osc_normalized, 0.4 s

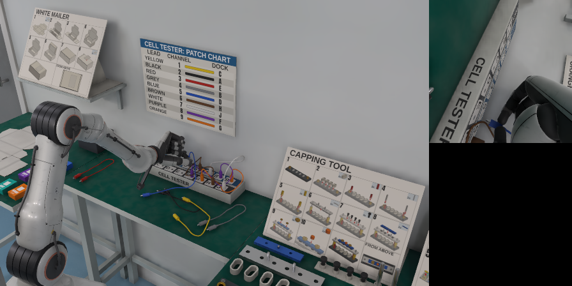R 762 -168 88, 54 -73 -41, 80 60 0, 0, tips 24 53 154, 26 79 156, 9 64 89, -14 61 80, -31 59 72. Base. Camera -620 -691 983, 83 26 -49, 29 -96 -1

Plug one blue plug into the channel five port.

[0.089, 0.014, -0.078, 0.000, 0.000, 0.000, 0.99, 0.000, 0.000, 0.000, 0.000, 0.000, 0.000, 0.000, 0.000, 0.000, 0.000, 0.000, 0.000, 0.000, 0.000, 0.000, 0.000, 0.000, 0.000]
